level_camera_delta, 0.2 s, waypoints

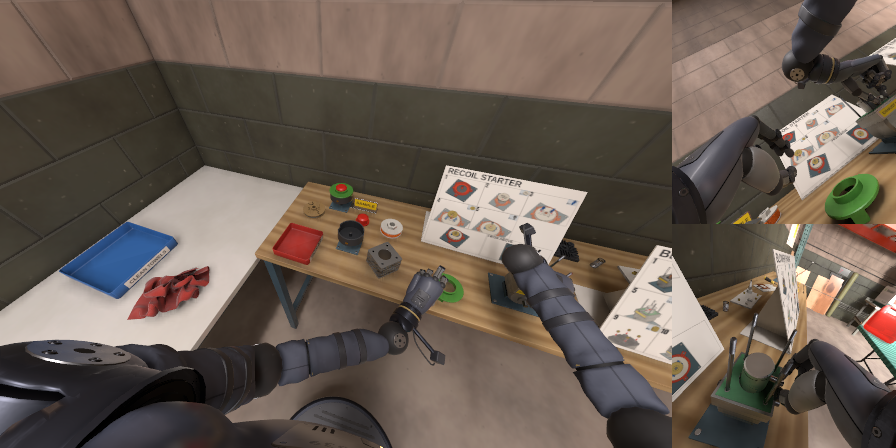R 579 591 305, 28 94 20, 89 -17 -41, 4, tips 17 33 124, 16 60 125, 7 45 65, -10 41 57, -22 41 52. L 296 580 331, 57 44 69, -33 90 -30, 17, tips 15 -27 123, 23 -54 125, 5 -66 125, -10 -41 61, -22 -40 55. Base. Camera 1555, 0 72 69, 100 0 0

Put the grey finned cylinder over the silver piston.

R498500494499499501501t500499500i499501500m500499507r500499505l501498504 L499500500500500500501t501499500m501500500r500500499l500500500 B500500499
